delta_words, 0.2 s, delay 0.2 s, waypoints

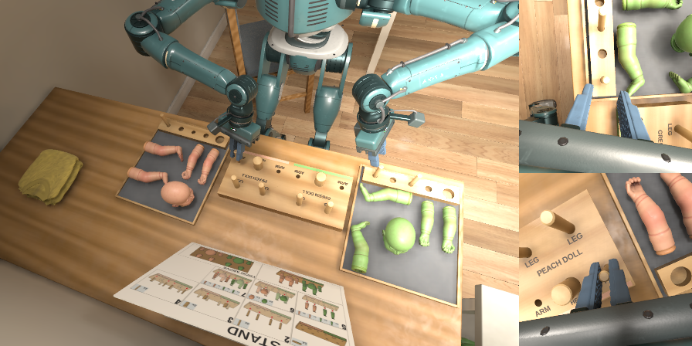R -126 683 399, -21 93 -31, -83 0 55, 11. L 258 635 348, 31 93 -20, -55 0 -83, 32. Base. Camera 755, -8 90 44, 100 8 0

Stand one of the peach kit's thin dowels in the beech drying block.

R down 10 tipaway 0 close 11 L right 1 up 1 away 1
